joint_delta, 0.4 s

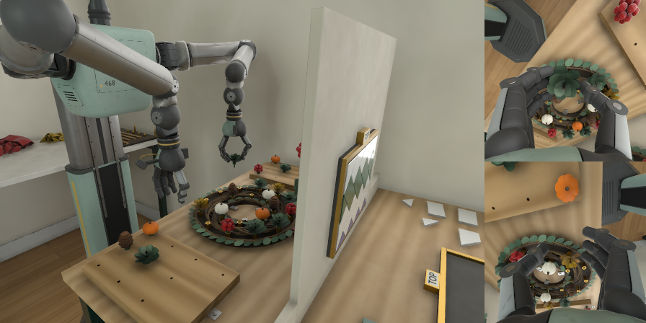R joints 100 21 -117 121 -65 -3 18, 398 -77 106, 0 1 -100, -98 20 0, 54, tips 0 -36 144, 23 35 147, 0 36 147, -23 34 147. L joints 100 56 -114 129 -74 -6 17, 395 256 126, 1 0 -100, 81 58 1, 48, tips 0 30 144, 23 -27 146, 0 -35 147, -23 -27 146. Torso joints 818. Base. Camera 946 -581 470, -49 80 -34, 85 53 0

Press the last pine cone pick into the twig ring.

R534655441589509466333496t500501500i500498500m500498500r500500500 L501360486508536496641485t500473491i500513497m500524494r500512497 T497 B500500500
